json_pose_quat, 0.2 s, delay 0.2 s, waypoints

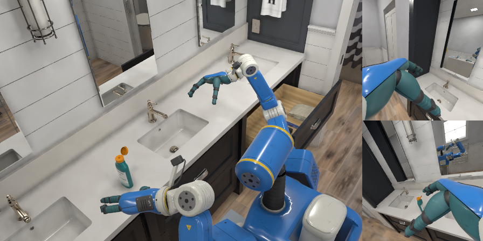R 472 -163 1407, -4 85 -53, 100 4 -1, 96, tips 15 -12 123, 21 106 124, 4 106 125. L 291 383 1480, 75 -18 -63, -37 -91 -18, 96, tips 15 12 123, 21 -106 124, 4 -106 125. Base. Camera -198 634 2136, 55 -55 -63, -75 -66 -9
{"right": {"position": [0.472, -0.163, 1.407], "rotation": [0.353, -0.607, -0.629, -0.333], "gripper": 0.096, "thumb": [0.015, -0.012, 0.123], "index": [0.021, 0.106, 0.124], "middle": [0.004, 0.106, 0.125]}, "left": {"position": [0.291, 0.383, 1.480], "rotation": [0.000, -0.878, 0.212, -0.429], "gripper": 0.096, "thumb": [0.015, 0.012, 0.123], "index": [0.021, -0.106, 0.124], "middle": [0.004, -0.106, 0.125]}, "base": [0.000, 0.000, 0.000]}

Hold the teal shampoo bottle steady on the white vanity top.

{"right": {"position": [0.514, -0.138, 1.375], "rotation": [0.307, -0.616, -0.654, -0.313], "gripper": 0.080, "thumb": [0.015, 0.001, 0.124], "index": [0.021, 0.093, 0.126], "middle": [0.004, 0.095, 0.125]}, "left": {"position": [0.358, 0.356, 1.417], "rotation": [-0.059, -0.855, 0.272, -0.438]}}
